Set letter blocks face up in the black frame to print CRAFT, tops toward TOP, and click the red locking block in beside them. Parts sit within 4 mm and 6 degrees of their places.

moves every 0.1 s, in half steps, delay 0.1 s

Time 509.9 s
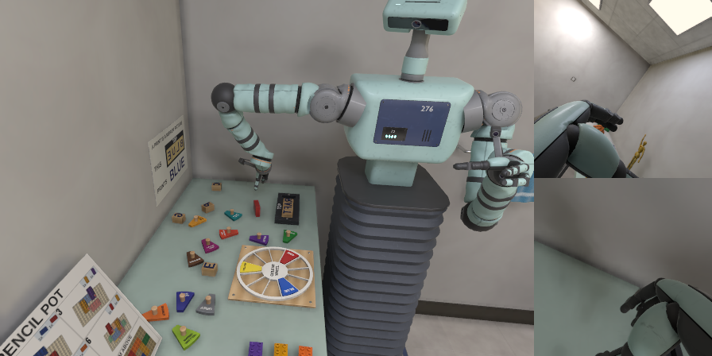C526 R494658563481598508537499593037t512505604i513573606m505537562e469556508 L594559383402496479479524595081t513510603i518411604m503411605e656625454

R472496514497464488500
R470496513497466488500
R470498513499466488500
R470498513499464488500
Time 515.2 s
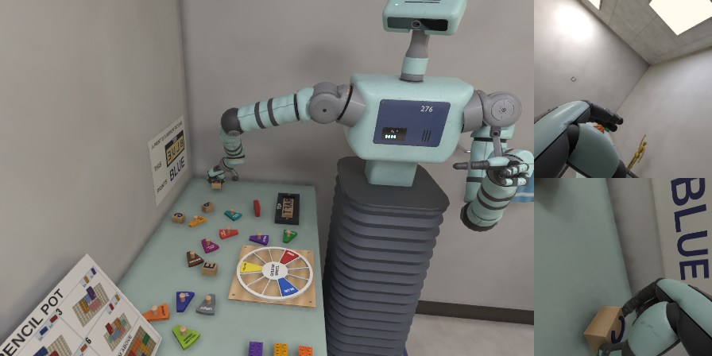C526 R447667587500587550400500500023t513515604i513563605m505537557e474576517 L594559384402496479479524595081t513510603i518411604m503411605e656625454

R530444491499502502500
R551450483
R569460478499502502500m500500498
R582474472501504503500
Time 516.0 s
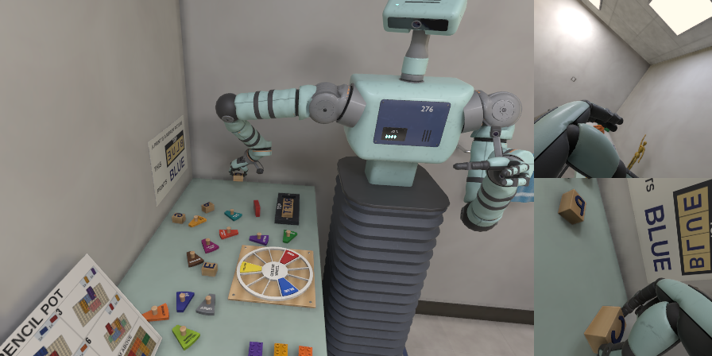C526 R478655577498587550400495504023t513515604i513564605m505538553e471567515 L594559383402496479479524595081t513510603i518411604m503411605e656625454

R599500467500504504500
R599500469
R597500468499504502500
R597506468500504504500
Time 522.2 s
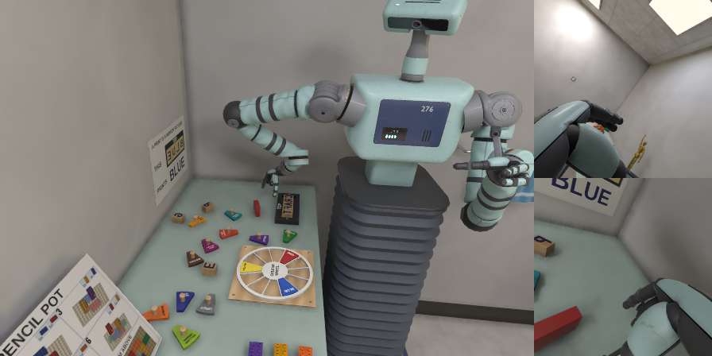C526 R505658549471595484451499587050t513496604i513582606m505537562e476574525 L594559383402496479479524595081t513510603i518411604m503411605e656625454

R493502475488528523500
R493504475490526524500
R493506475493524521500
R495506476494524519500
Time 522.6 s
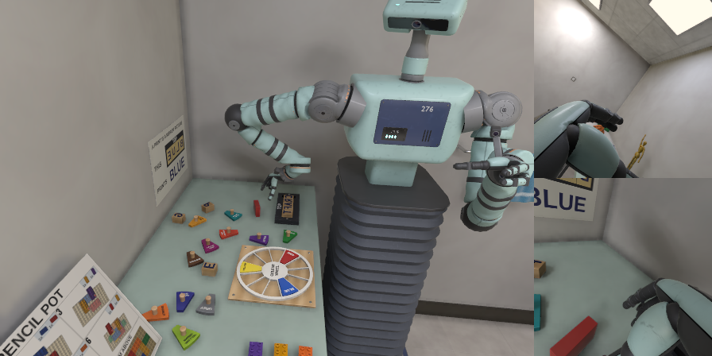C526 R502659543453587485469500595050t513496604i513582606m505537562e477578526 L594559383402496479479524595081t513510603i518411604m503411605e656625454

R497506481496520518500
R497506486498514514500
R500502491499508508500
R500500496498504504500
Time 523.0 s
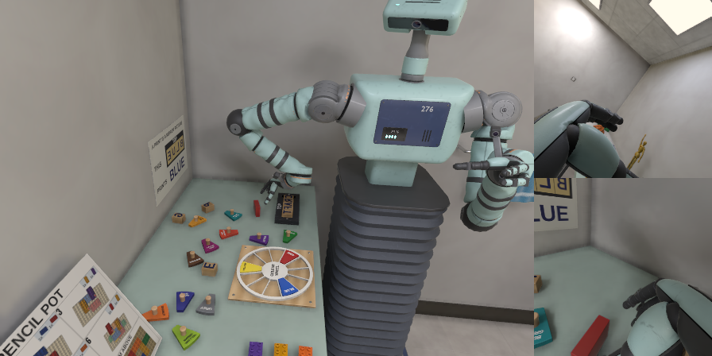C526 R501661539441580490483500598050t513496604i513582606m505537562e479581526 L594559383402496479479524595081t513510603i518411604m503411605e656625454

R501500498
hold
hold
R500500500
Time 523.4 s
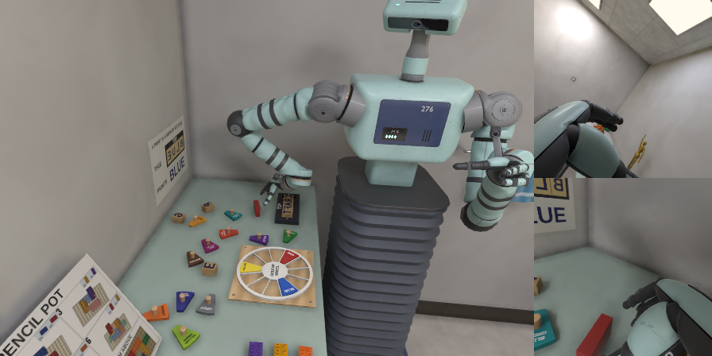C526 R500661539440580490484500599050t513496604i513582606m505537562e479582526 L594559383402496479479524595081t513510603i518411604m503411605e656625454

R496506500
R489514500
R484520497t500503500i500499500
R482524496t500504500i500497500
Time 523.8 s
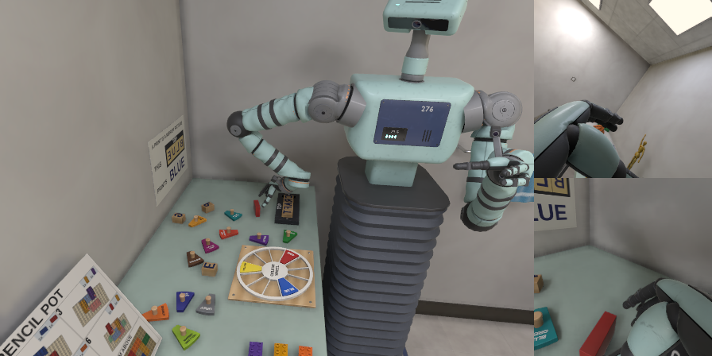C526 R498665539440579490484500599050t513497604i513582606m505537562e479582525 L594559383402496479479524595081t513510603i518411604m503411605e656625454

R484522497t500505500i500497500
R488516497t500505500i500497500
R492508499t500505500i500497500
Rt500505500
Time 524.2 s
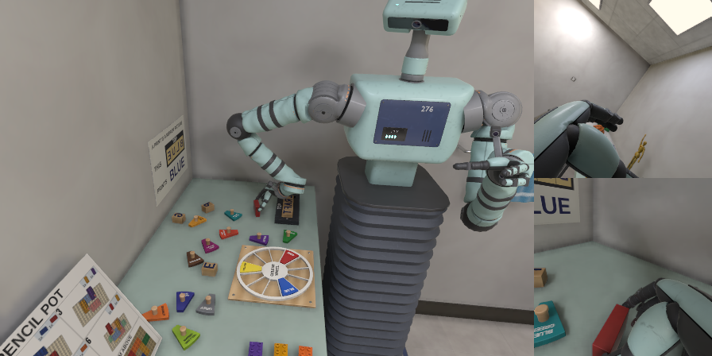C526 R495669538440580490484500599042t513503604i513577606m505537562e479584523 L594559383402496479479524595081t513510603i518411604m503411605e656625454

R500498500t500504500i500497500
Rt500504500
Rt500504500i500497500
Rt499500500i500501500
Rt500506500i500495500m500500499
R502496501t501512499i501488500m500500497
R502492501t501516499i501483500
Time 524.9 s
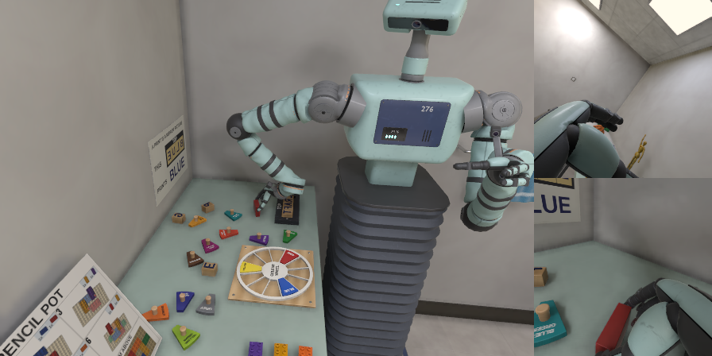C526 R495669538440580490484500599035t513508604i513575606m505537561e478583523 L594559383402496479479524595081t513510603i518411604m503411605e656625454

R502484501m500500497
R502470501t501516498i501483499m500500497
R504458502500502500500t501517498
R505450504499506502500m500500497
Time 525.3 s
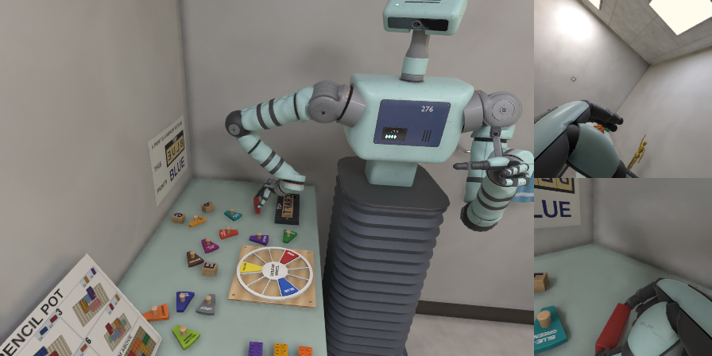C526 R495664538440580490484500599035t513508604i513574606m505537557e477579523 L594559383402496479479524595081t513510603i518411604m503411605e656625454

R507446510501512503500
R508450517502520501500
R511460520500526500500t502517498m500500498
R511474524502532501500
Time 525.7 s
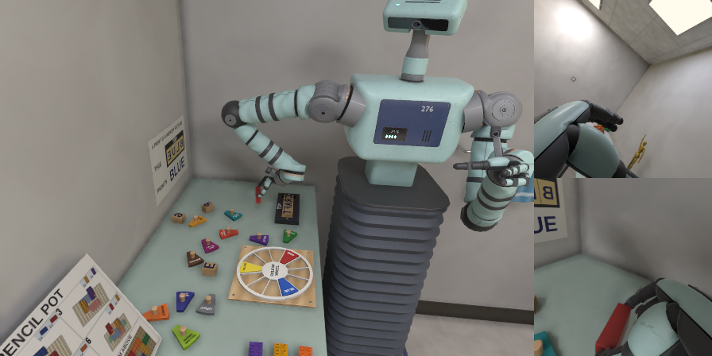C526 R496653542439579499498500600035t513508604i513574606m505537555e474571522 L594559383402496479479524595081t513510603i518411604m503411605e656625454

R511486529502536501500
R513494530500538500500m500501498
R513496530501538498500
R514496528503538499500
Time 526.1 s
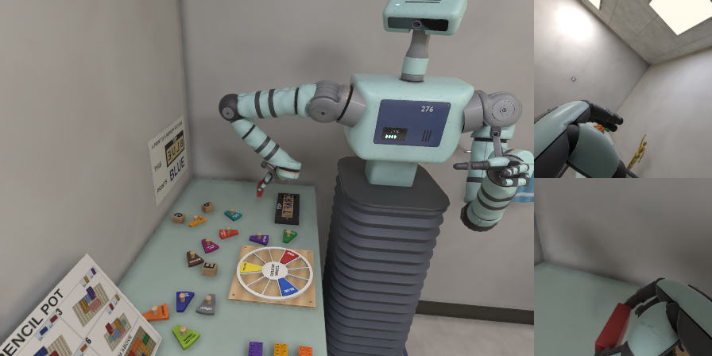C526 R499652549442579517526499597035t513508604i513574606m505538553e473566520 L594559383402496479479524595081t513510603i518411604m503411605e656625454

R514498528502538501500
R517498527500538500500
R517498525501538498500
R518496523503538499500
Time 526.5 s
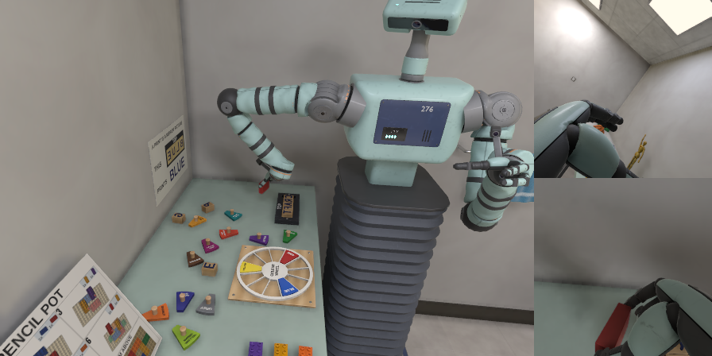C526 R502652555449579534553498585035t513508604i513574606m505538552e472561519 L594559383402496479479524595081t513510603i518411604m503411605e656625454

R519496521501538498500
R521498518501538498500
R523498517501538498500
R526496516501538498500
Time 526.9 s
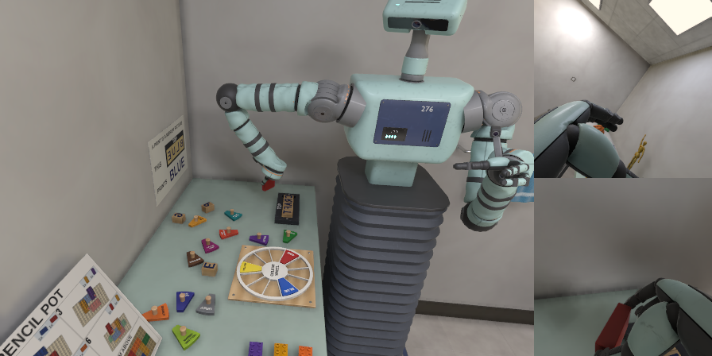C526 R507652560462579548575497566035t513508604i513574606m505538552e471557518 L594559383402496479479524595081t513510603i518411604m503411605e656625454

R527496512501538498500
R528498510501536498500
R531498509501536498500
R531498509501538498500
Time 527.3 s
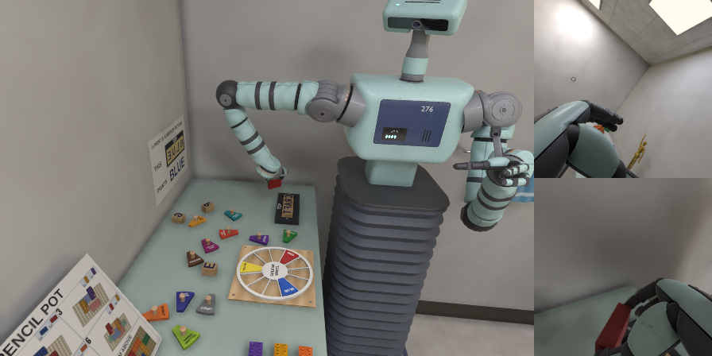C526 R513652563478579557591495542035t513508604i513574606m505538552e471556519 L594559383402496479479524595081t513510603i518411604m503411605e656625454

R532498507501538498500
R532504507500538500500
R534508506498538499500
R533514505499536497500
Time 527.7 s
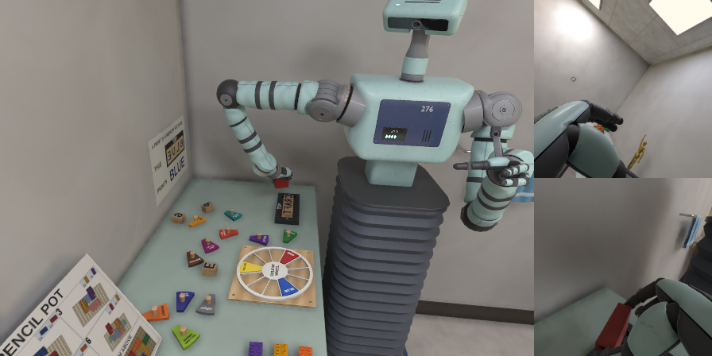C526 R521653564496579561599495514035t513508604i513574606m505538552e472556521 L594559383402496479479524595081t513510603i518411604m503411605e656625454

R530520507501534498500
R524520506500528500500
R518516504498520499500
R514510502498512499500
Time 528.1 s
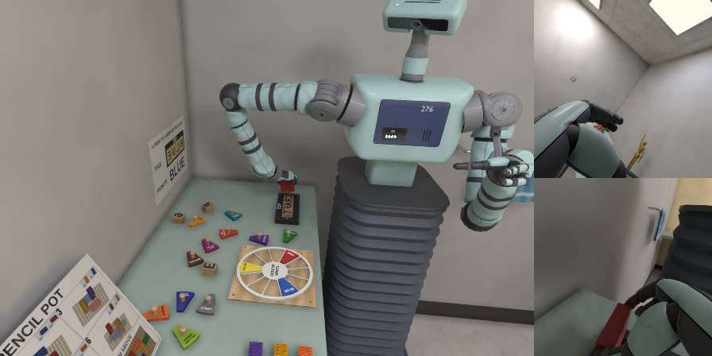C526 R526658565510579560600493493035t513508604i513574606m505538552e474560526 L594559384402496479479524595081t513510603i518411604m503411605e656625454

R509504500500506500500
R504500500
hold
hold
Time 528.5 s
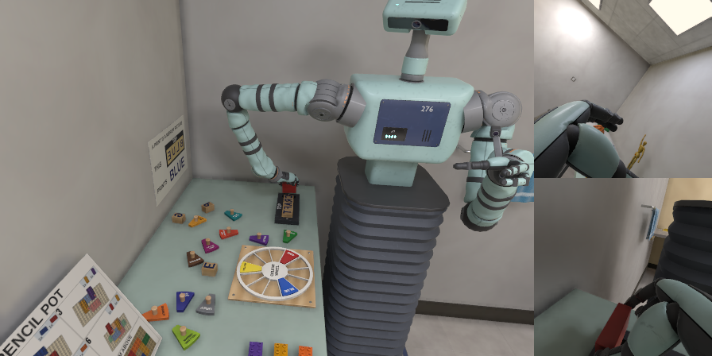C526 R527659566511579560599493490035t513508604i513574606m505538552e474561527 L594559383402496479479524595081t513510603i518411604m503411605e656625454

R503504499498500499500
R503512499
R501518498498500499500
R500518496
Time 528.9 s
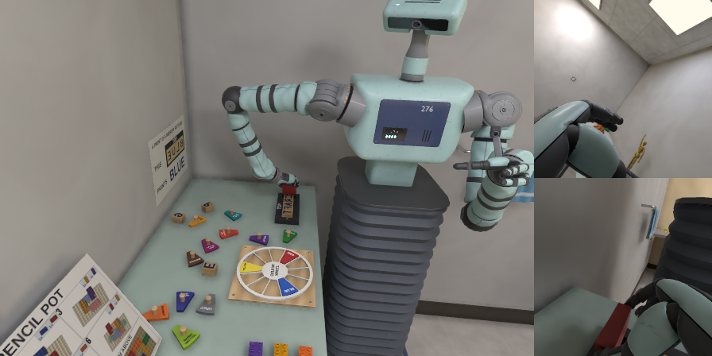C526 R527662565512580559599492490035t513508604i513574606m505538552e475563528 L594559383402496479479524595081t513510603i518411604m503411605e656625454

R499512497
R501506498
R500504500501500503500
R500502500500500504500
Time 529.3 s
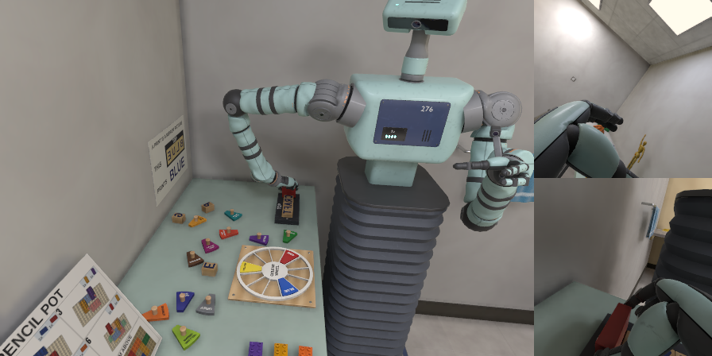C526 R527665565512580559599493490035t513508604i513574606m505538552e476565529 L594559383402496479479524595081t513510603i518411604m503411605e656625454

R503504499501500507500
R506506501502500510500
R507508499500500509500
R505506498
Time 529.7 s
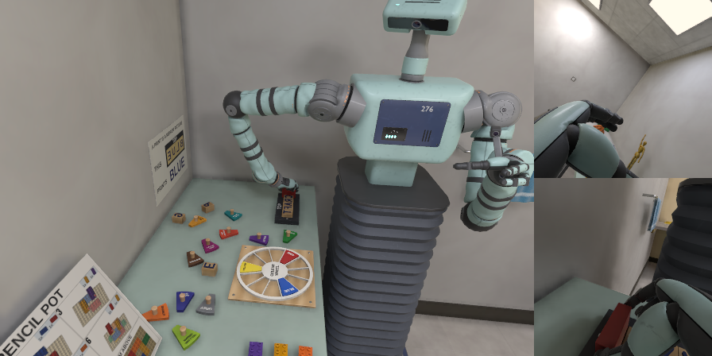C526 R527667565507580559599499490035t513508604i513574606m505538552e476566528 L594559383402496479479524595081t513510603i518411604m503411605e656625454

R503502499
hold
hold
hold
R502502501t501527495i502472496m500500501
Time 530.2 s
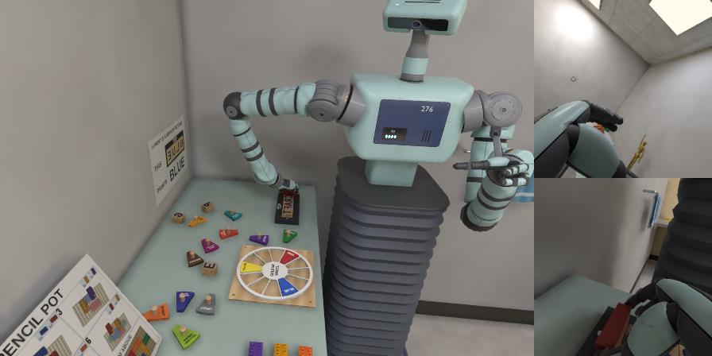C526 R527667565507580559599499490035t513508604i513574606m505538552e476567529 L594559383402496479479524595081t513510603i518411604m503411605e656625454

R502506501t503541487i504459488
R503508499t503542486i504457487
R502510501t503543485i504457486
R501512503
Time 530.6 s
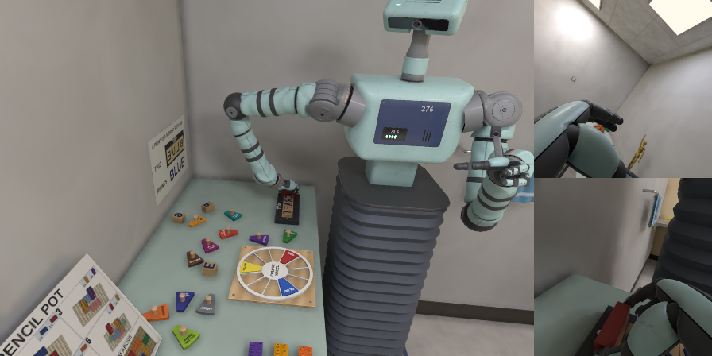C526 R527668565507580560599499490034t515509605i516573606m505538553e476568529 L595559383402496479479524595081t513510603i518411604m503411605e656625454

R501516503
R502518501
R499520502
R499520502
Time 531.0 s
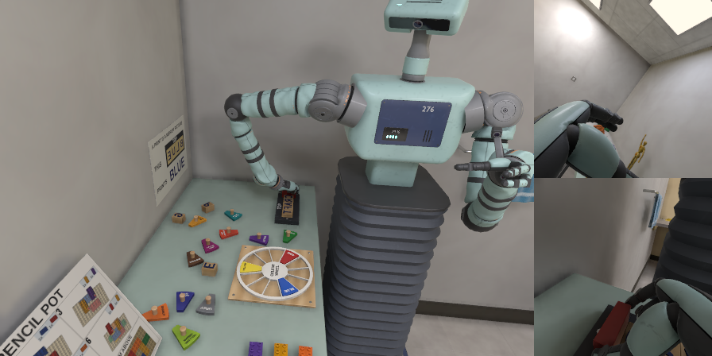C526 R528669565507580560600499491034t517508604i513572605m505538553e476569529 L595559383402496479479524595081t513510603i518411604m503411605e656625454

hold
hold
R500508504
R500500504
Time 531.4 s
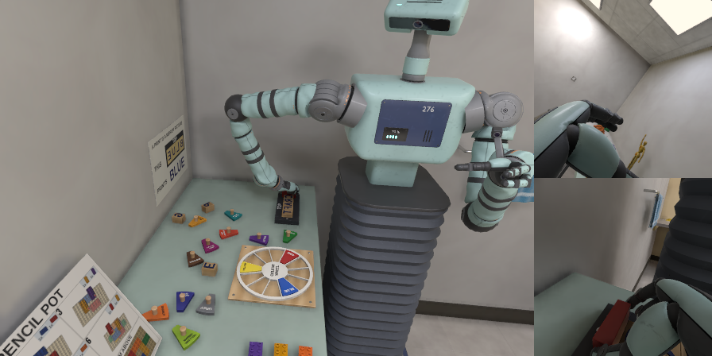C526 R528669565506580560600499491034t517508604i513572605m505538553e476569529 L595559383402496479479524595081t513510603i518411604m503411605e656625454

R501496503
R501494503
hold
hold
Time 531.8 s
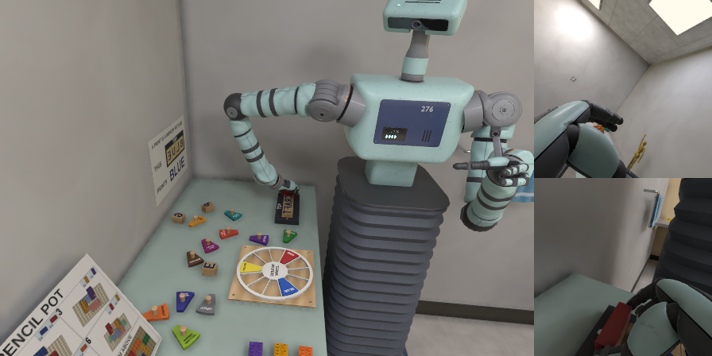C526 R527668565506580559600499490034t514509604i511572605m505538553e476568529 L594559384402496479479524595081t513510603i518411604m503411605e656625454

hold
Rt502524496i503477497
Rt500501500i500500501
R500500500t500499500i500501500
Rt500498500i500501500
Rt500498500i500501500
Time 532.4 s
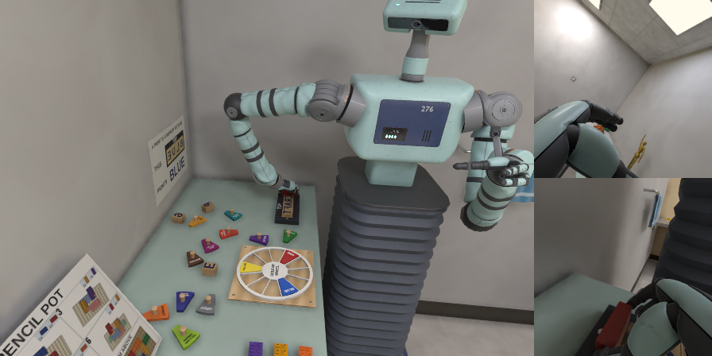C526 R527668565507580559599499490037t514507604i511575605m505538553e476568529 L594559383402496479479524595081t513510603i518411604m503411605e656625454

Rt500497500
R503496499t499491500i500507500m500499503
R503494499t499488500i501511499m500500505
R502490501m500500505
R502484501t499496500i501503500m500500505
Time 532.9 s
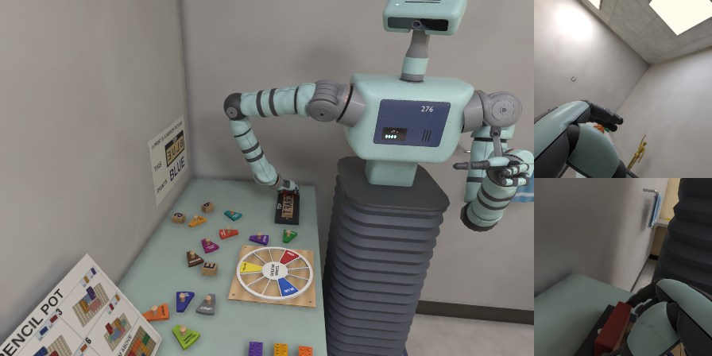C526 R527668565507580559599499490052t513496605i512585605m505537557e476567529 L594559383402496479479524595081t513510603i518411604m503411605e656625454

R502470496i501498501m500499504
R502454490t500501500m500499503
R501434483
R500420476i500499500m500500501
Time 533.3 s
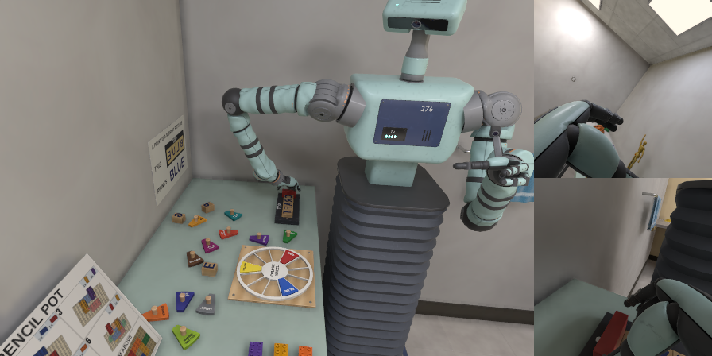C526 R527660563506580559599499490054t513495605i513585605m505536561e473559525 L594559384402496479479524595081t513510603i518411604m503411605e656625454

R499420473
R499430473
R500450480
R503470488
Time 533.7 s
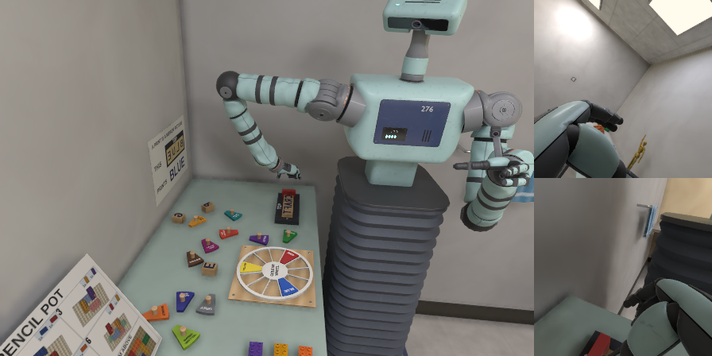C526 R526644558506580559600500490053t513495604i513584605m505537562e472546516 L594559383402496479479524595081t513510603i518411604m503411605e656625454

R502486496
hold
hold
hold
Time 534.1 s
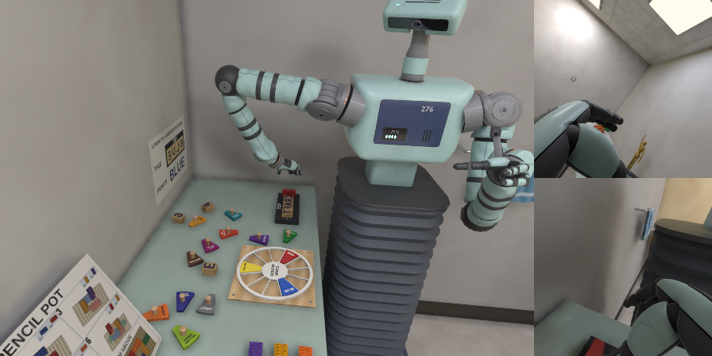C526 R526642557507580559599499490053t513495604i513584605m505537562e471544515 L594559383402496479479524595081t513510603i518411604m503411605e656625454

hold
hold
hold
hold
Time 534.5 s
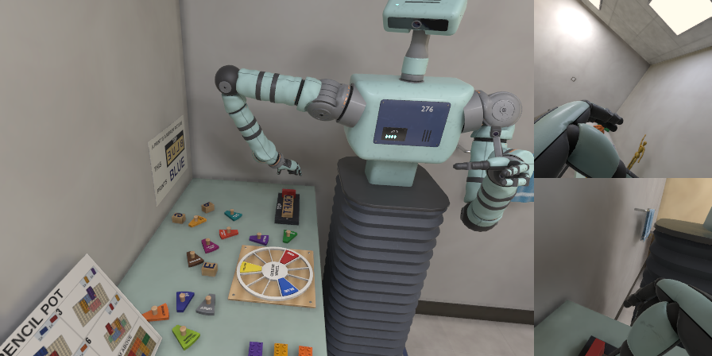C526 R526642557507580559599499490053t513495604i513584605m505537562e472544515 L594559383402496479479524595081t513510603i518411604m503411605e656625454

hold
hold
hold
hold
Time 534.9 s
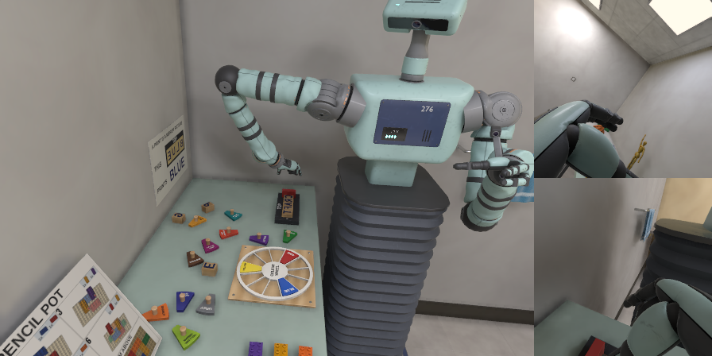C526 R526642557507580559599499490053t513495604i513584605m505537562e472544515 L594559383402496479479524595081t513510603i518411604m503411605e656625454

done
